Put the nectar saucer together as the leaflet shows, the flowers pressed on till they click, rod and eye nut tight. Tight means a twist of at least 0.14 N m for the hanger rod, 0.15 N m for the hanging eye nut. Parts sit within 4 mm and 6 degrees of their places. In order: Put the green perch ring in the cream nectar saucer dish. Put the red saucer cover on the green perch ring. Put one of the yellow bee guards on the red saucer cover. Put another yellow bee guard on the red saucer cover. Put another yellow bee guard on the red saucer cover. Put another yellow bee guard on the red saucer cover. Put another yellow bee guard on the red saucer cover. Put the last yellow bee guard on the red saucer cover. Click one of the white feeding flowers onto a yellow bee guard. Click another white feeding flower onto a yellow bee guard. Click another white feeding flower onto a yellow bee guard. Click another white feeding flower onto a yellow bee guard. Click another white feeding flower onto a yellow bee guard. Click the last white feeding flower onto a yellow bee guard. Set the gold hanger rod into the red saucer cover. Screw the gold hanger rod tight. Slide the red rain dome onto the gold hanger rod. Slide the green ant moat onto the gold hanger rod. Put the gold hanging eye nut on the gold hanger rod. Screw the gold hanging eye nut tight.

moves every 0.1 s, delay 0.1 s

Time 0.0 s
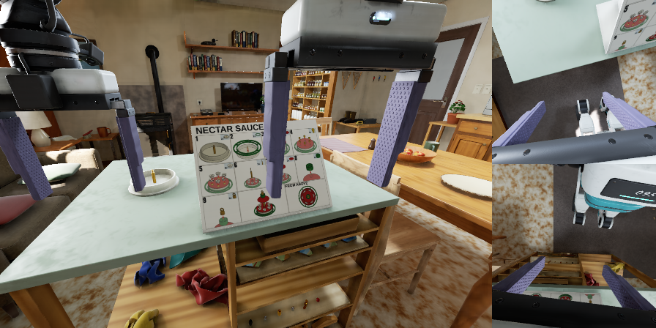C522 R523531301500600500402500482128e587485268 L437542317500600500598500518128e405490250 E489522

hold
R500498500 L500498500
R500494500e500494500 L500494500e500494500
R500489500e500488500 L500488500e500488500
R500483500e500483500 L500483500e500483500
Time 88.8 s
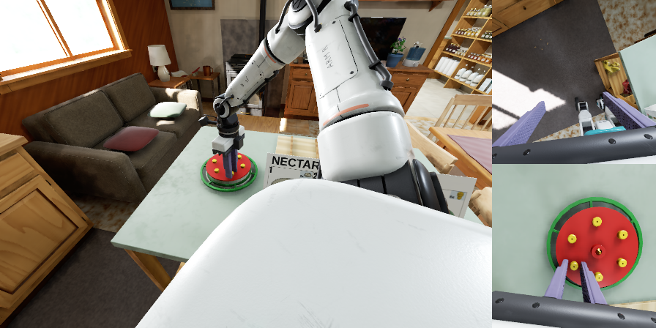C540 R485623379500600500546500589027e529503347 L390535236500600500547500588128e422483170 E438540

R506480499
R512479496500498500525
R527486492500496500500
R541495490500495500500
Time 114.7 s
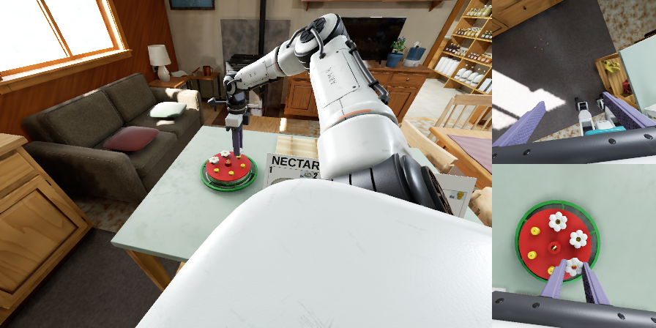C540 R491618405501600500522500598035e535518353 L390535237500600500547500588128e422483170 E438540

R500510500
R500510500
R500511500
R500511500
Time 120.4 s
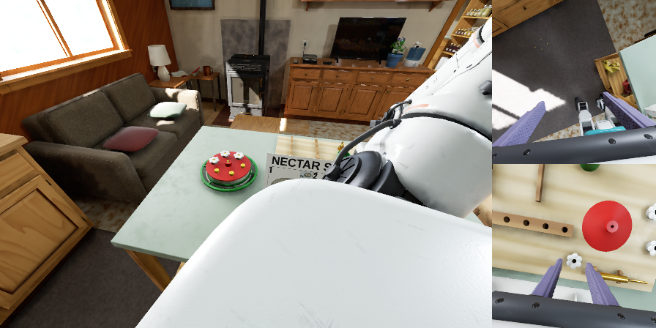C540 R594622354500600500598500481052e582493312 L390535237500600500547500588128e422483170 E438540

R500521500
R500518500500499500500
R500513500
hold
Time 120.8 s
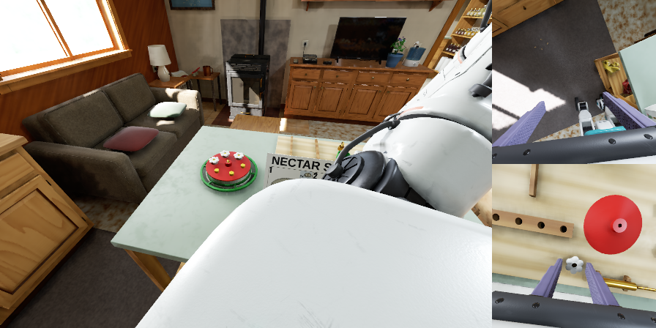C540 R594629353499600499598501481052e584498316 L390535237500600500547500588128e422483170 E438540

R501502500
hold
R500500500500500500460
R499500500500500500460
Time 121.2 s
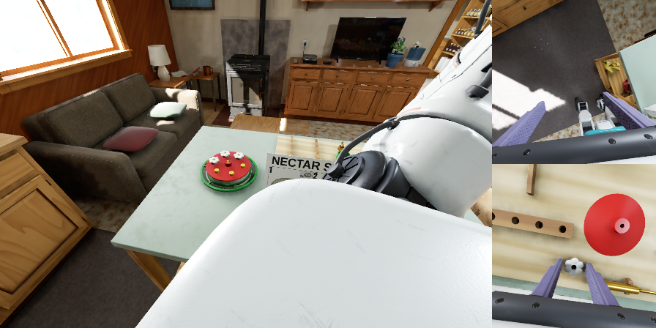C540 R594631354499600500598501481052e584499317 L390535237500600500547500588128e422483170 E438540

R500500500500500500460
R500500500
R500500500500500500460
hold
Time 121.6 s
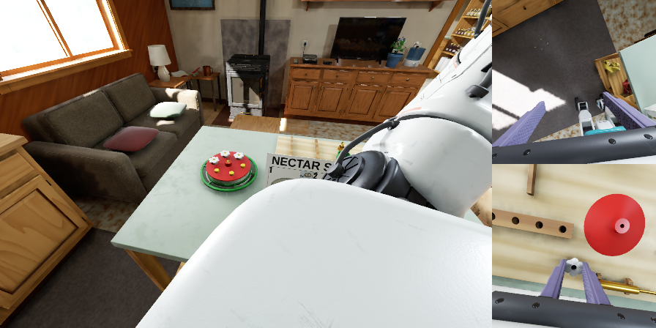C540 R594631354499600500598501481035e584499317 L390535237500600500547500588128e422483170 E438540

hold
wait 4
R500491500
R499480500
R497466500
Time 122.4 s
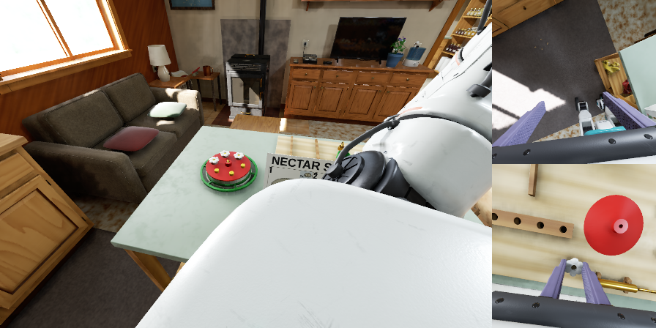C540 R594626354500600500598500481035e583496314 L390535237500600500547500588128e422483170 E438540

R491458502500499500500
R474468506500497500500e485479489
R457484509499495500500e482486503
R448495512499494500500e478491514
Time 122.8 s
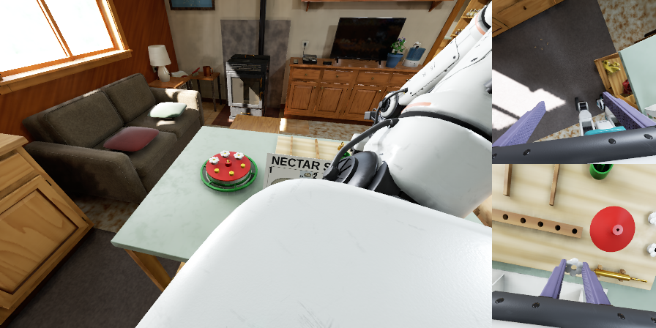C540 R583613356500600500599500486035e576486311 L390535237500600500547500588128e422483170 E438540

R446499513500494501500e477494518
R445500513500494501500e477496518
R445500512500494501500e477498518
R445501512500493501500
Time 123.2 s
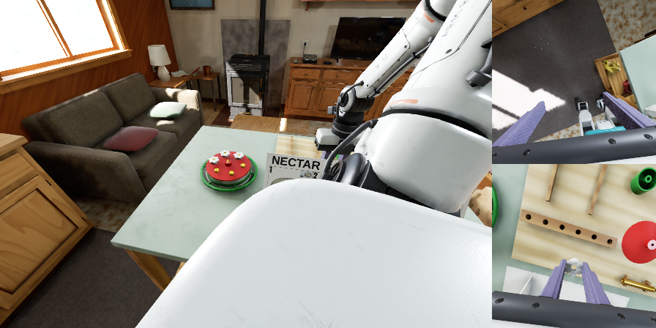C540 R559612362501600499600499495035e564484319 L390535236500600500547500588128e422483170 E438540

R445501513500493501500
R445500513500494501500
R445500513501494501500
R446500513501494501500
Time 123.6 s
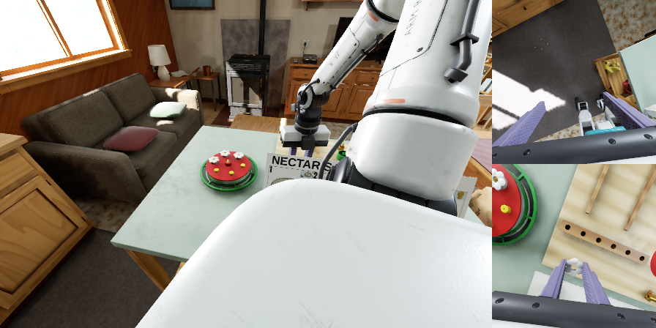C540 R535613367501600499600499505035e552484327 L390535237500600500547500588128e422483170 E438540

R446500513500494501500e484510517
R445500512500493501500e491515519
R445500513500493501500e488516519
R446499514500494501500e480515519
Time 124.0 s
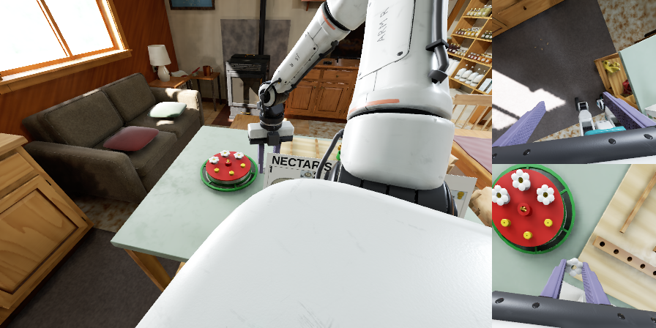C540 R511613373501600499599499515035e544490336 L390535237500600500547500588128e422483170 E438540

R445499513500494501500
R445500513501494501500
R445501513501494501500
R446500512500493501500e472521514
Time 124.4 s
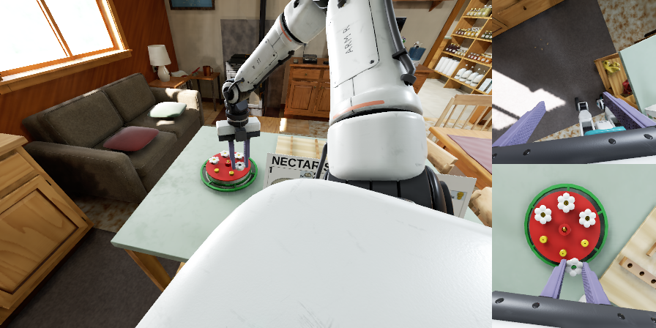C540 R487613379501600499597499524035e530497343 L390535237500600500547500588128e422483170 E438540

R451502511500494501500e474521512
R465507508501496502500
R480511505
R491507503
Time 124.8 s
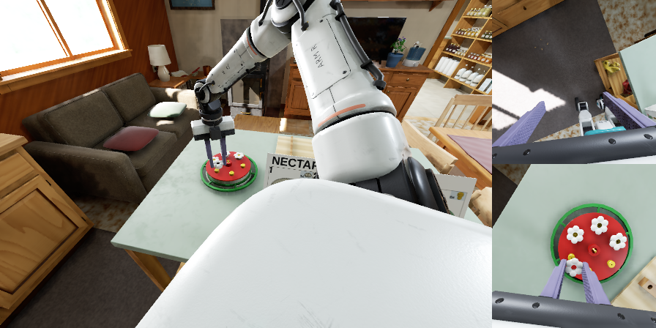C540 R471616383500600500595500530035e520504347 L390535237500600500547500588128e422483170 E438540

hold
R500500500
hold
R500501500
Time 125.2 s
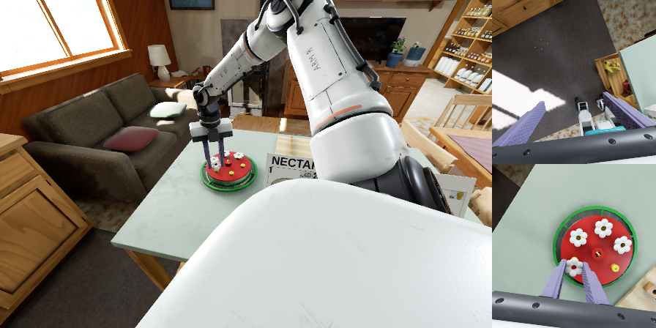C540 R470616383500600500595500530035e520505347 L390535237500600500547500588128e422483170 E438540

R500505501
R500509502499500500500
R499511502
R500511501
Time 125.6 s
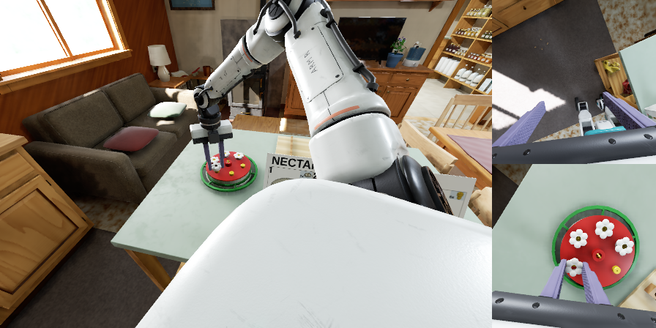C540 R470620383500600499595501530035e519507348 L390535237500600500547500588128e422483170 E438540

R500510500
R500510500
R500511500
R500513500
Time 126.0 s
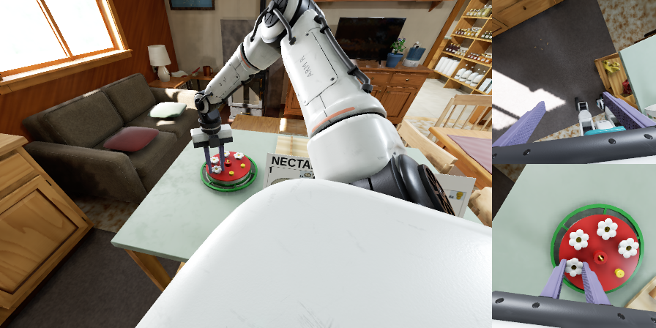C539 R470623384500600499595501530035e517509349 L390535237500600500547500588128e421484171 E438540

hold
hold
R501507500
R501502500
R501501500
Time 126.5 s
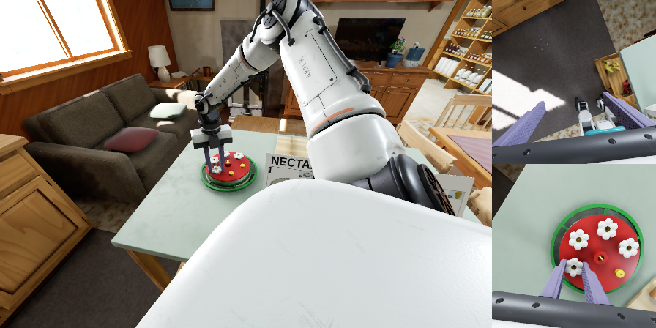C540 R470623384500600499595501530035e518509349 L390535237500600500547500588128e421484170 E438540

hold
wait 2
R501501500500500500510
R501501500500500500508
hold
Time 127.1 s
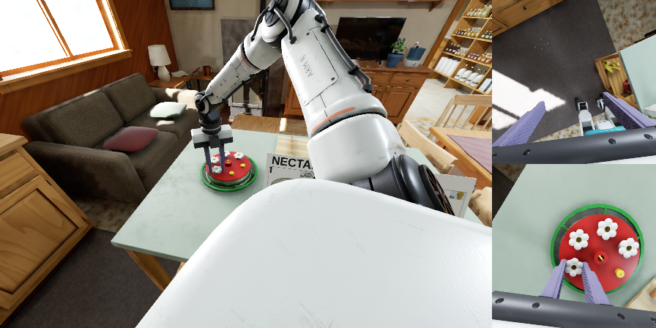C540 R470623383499600500595501530035e518508349 L390535237500600500547500588128e422483170 E438540

hold
hold
hold
R500498499
R500491500
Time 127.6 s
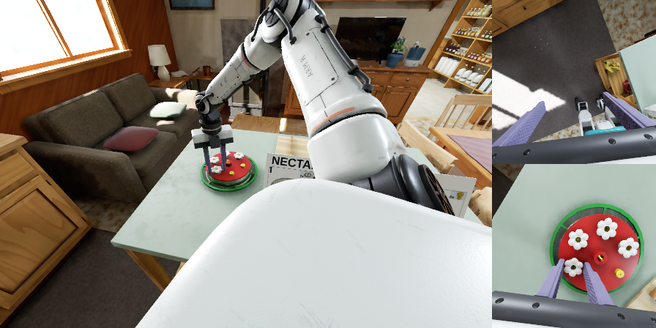C540 R471623383500600499595501530043e518508349 L390535237500600500547500588128e422483170 E438540

R501484500500500500509
R507481500
R517483500
R533490500501501500500
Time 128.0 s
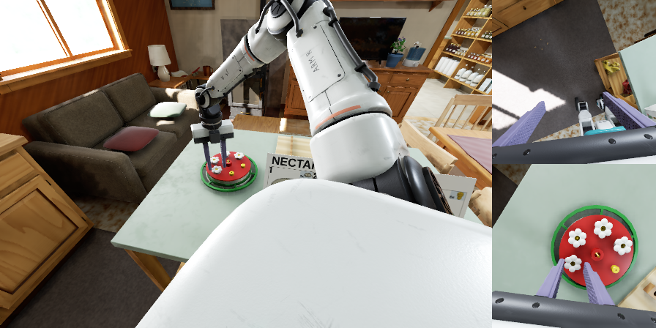C540 R473616383499600499595501530052e524504347 L390535237500600500547500588128e422483170 E438540

R547497500501502500500
R553500500501503500500
R555500500501503499500
R555500499501502499500
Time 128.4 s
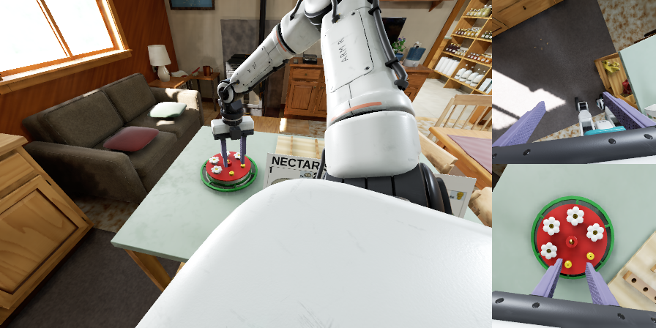C540 R493614383499600501596501527052e541499344 L390535236500600500547500588128e421484170 E438540

R555500499502502499500
R556500499502502499500
R555500500501502499500
R555500500501502499500
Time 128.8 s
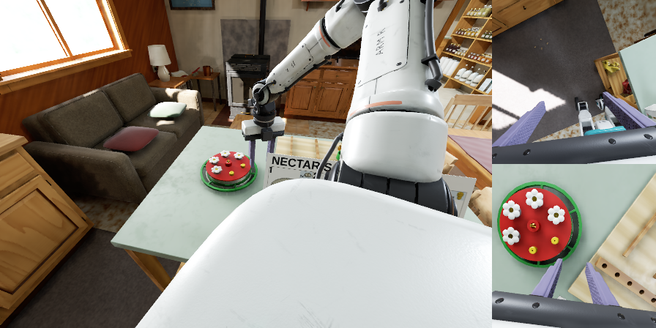C540 R517614383499600504597500524052e556496337 L390535237500600500547500588128e422484170 E438540

R556500500501503499500
R556500500501503500500
R555500500501502500500
R555500500502502499500
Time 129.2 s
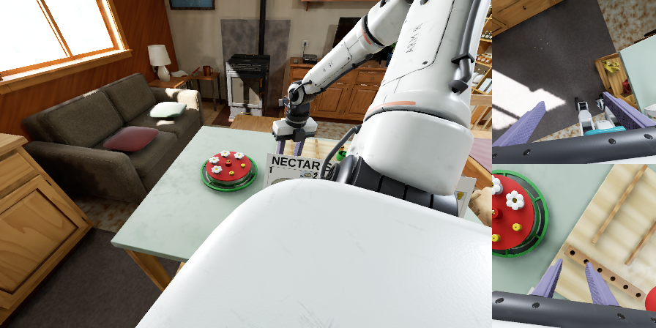C540 R542614382498600506598501520052e567494329 L390535237500600500547500588128e422484170 E438540

R555500500502502499500
R555499500501502499500
R556499500501503499500
R555500499501503499500
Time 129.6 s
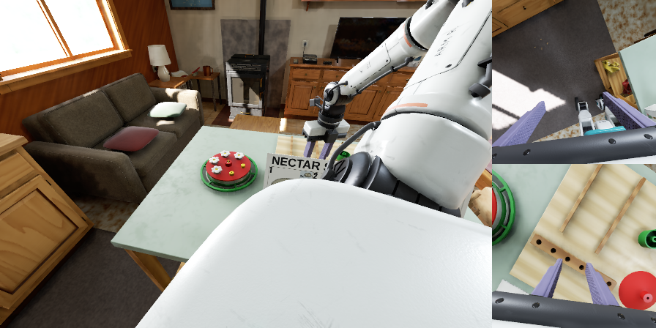C540 R566614382499600508599500517052e577496322 L390535237500600500547500588128e422484170 E438540

R555500499501502500500
R555500500502502500500
R555500500502502499500
R555500500501502499500
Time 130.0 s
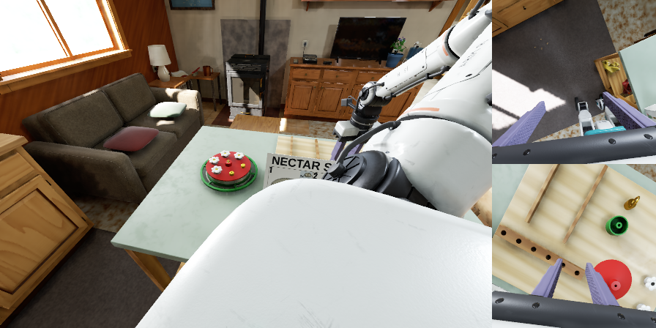C540 R590614382498599511599500514052e586501316 L390535237500600500547500588128e421484170 E438540

R555500500501503500500
R554500500502503500500
R555500499502502499500
R555500499501502499500
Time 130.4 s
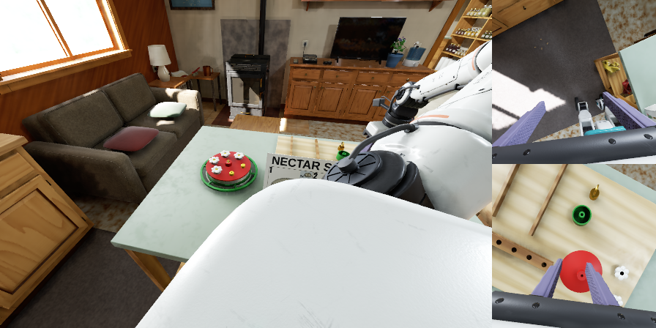C540 R615614382498599513599501510052e594510312 L390535237500600500547500588128e422484170 E438540

R554501500501502499500
R553504500502502499500
R548508500502502499500
R532513501
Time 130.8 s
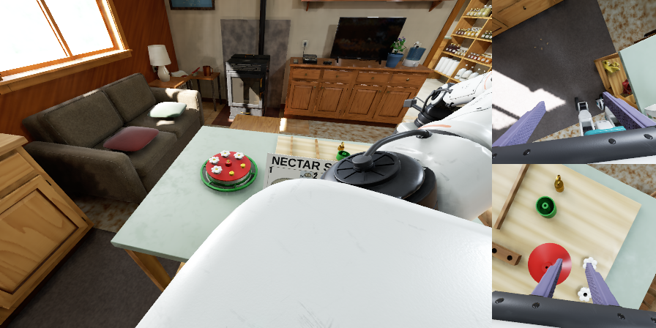C540 R638615381498599515600500507052e598525314 L390535237500600500547500588128e422483170 E438540

R516515501500501499500
R506509501
R502503500
R501500500
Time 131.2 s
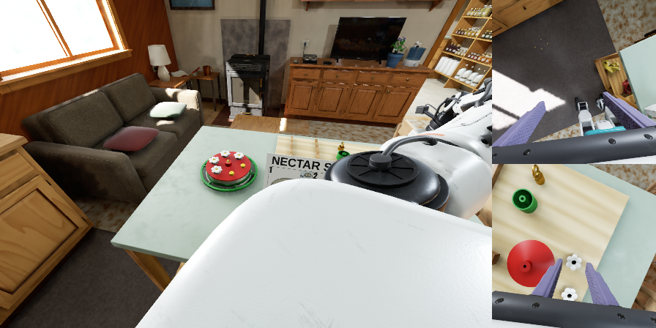C540 R645620381499599515600500506052e598532316 L390535236500600500547500588128e422483170 E438540

hold
hold
R499505500
R499511500
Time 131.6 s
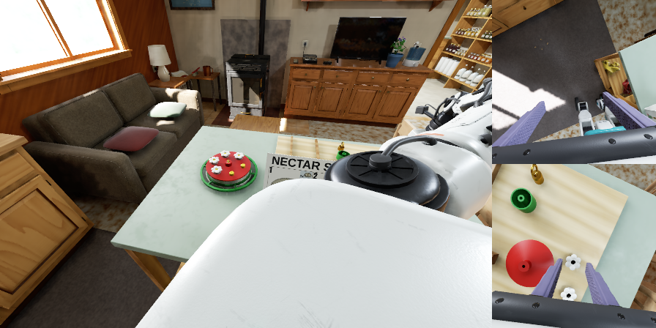C540 R645620381499599515600500506052e598532317 L390535237500600500547500588128e422483170 E438540

R499517501
R500520501
R500518501
R500512500
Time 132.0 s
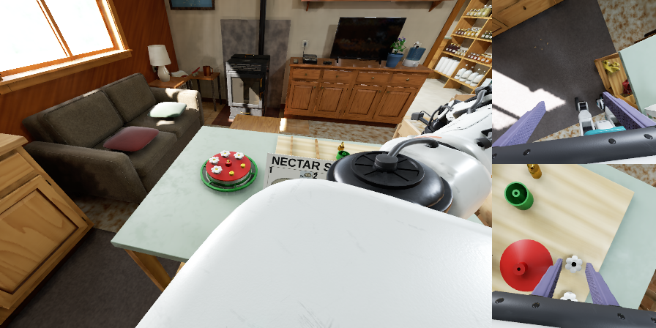C540 R644628381499599515600500506052e598538318 L390535237500600500547500588128e422483170 E438540

R500506500
hold
hold
R500500500500500500460
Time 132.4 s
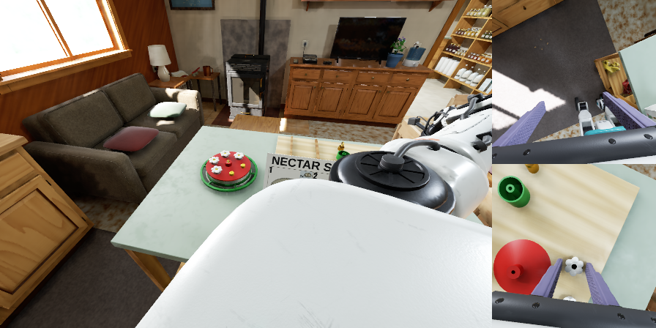C540 R644630381499599515600500506052e598539318 L390535237500600500547500588128e422483170 E438540

R500500500500500500460
R500500500500500500460
R500500500500500500460
R500500500500500500490
R500500500500500500490
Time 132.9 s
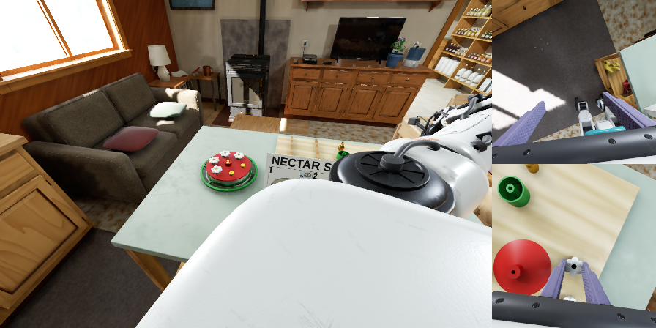C540 R644630381499599515600500506035e598539318 L390535237500600500547500588128e422483170 E438540

R500500500500500500490
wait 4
R500492500
R500481500
R497466499
R491458500
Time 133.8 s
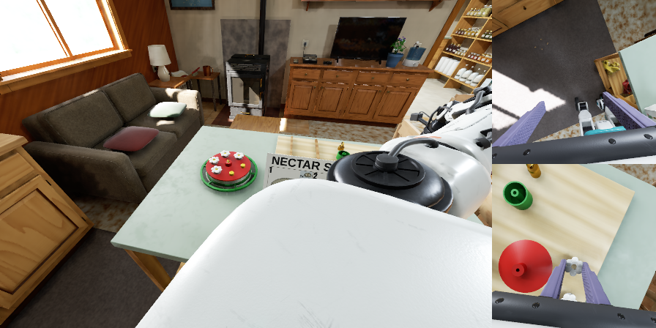C540 R644622381500599515600499506035e598532316 L390535236500600500547500588128e422483170 E438540

R474467501500499501500
R457483503500498501500
R447494504500497501500
R445499503500497501500
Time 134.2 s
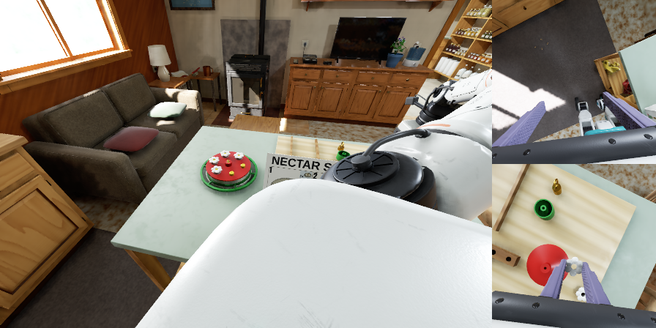C540 R628613383500599515600499509035e595514313 L390535237500600500547500588128e422483170 E438540

R445500503500497501500e490476496
R444500503500497501500
R444500503500497501500
R445501503500497501500
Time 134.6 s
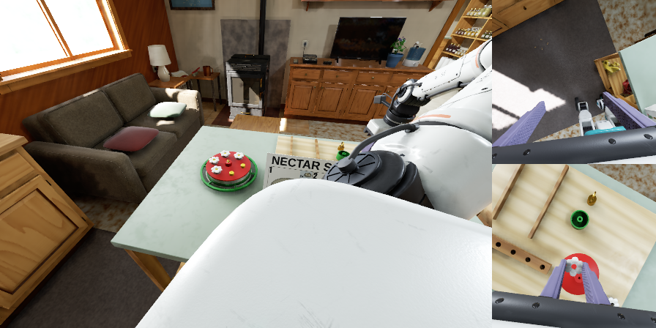C540 R603612384499599515599499513035e589504313 L390535237500600500547500588128e422483170 E438540

R445500503
R445500503500498501500
R445500503500497501500
R445500503500497501500
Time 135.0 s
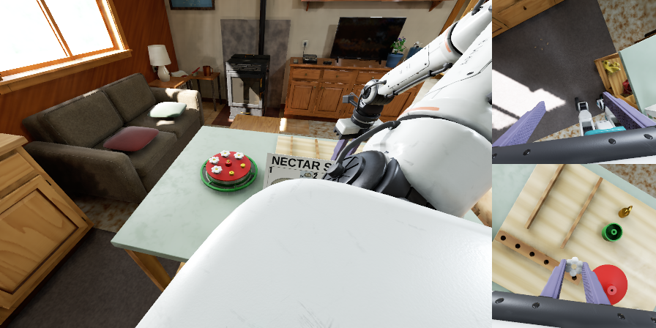C540 R579612386498599515599499517035e580496318 L390535237500600500547500588128e422483170 E438540

R444500503500497500500
R444501503500497500500
R445501503500497501500
R445500503500497501500
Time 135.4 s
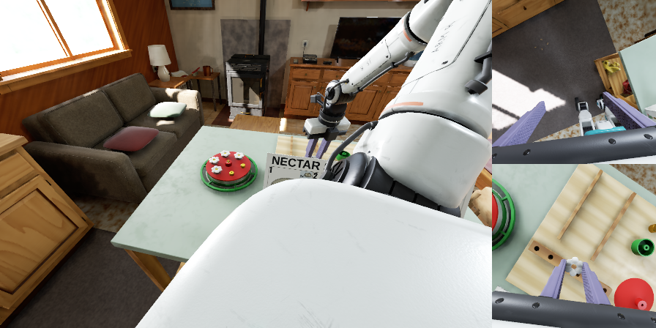C540 R555613387498599515598499521035e569492326 L390535237500600500547500588128e422483170 E438540

R445499504500497501500
R445500504500498501500e476500515
R445500503500498501500
R445500503500497501500
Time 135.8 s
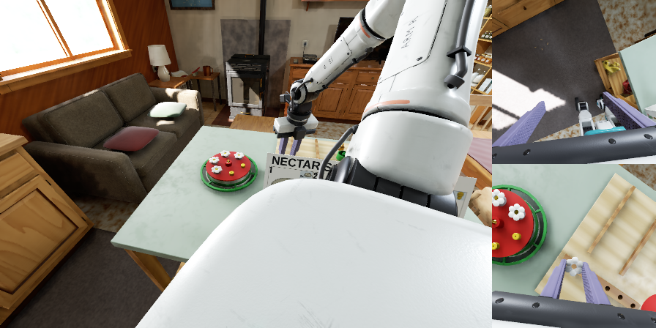C540 R530613389497599515597499524035e556491333 L390535236500600500547500588128e422483170 E438540

R445500503500497501500
R445500503500497501500
R446500504
R450502503501498501500
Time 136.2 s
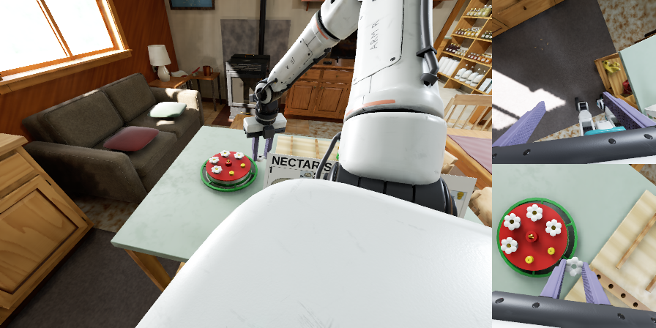C540 R506613390496599515596499528035e543493339 L390535237500600500547500588128e422483170 E438540

R464507502501498501500
R480510501
R492507501500499501500
hold
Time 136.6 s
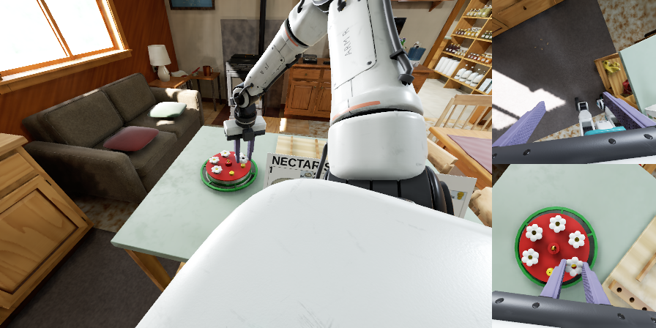C540 R495616391496599515595500530035e535496342 L390535237500600500547500588128e422483170 E438540

R500500500
hold
R500501500
R501505499
R501509499
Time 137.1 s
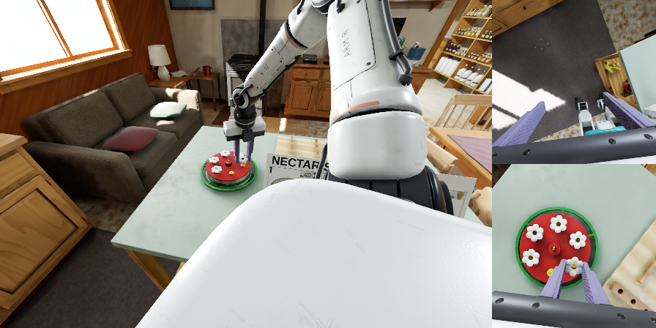C540 R495616391495599515595500530035e535497343 L390535237500600500547500588128e422483170 E438540

R501511499499500499500
R500510500
R500511500
R500511500
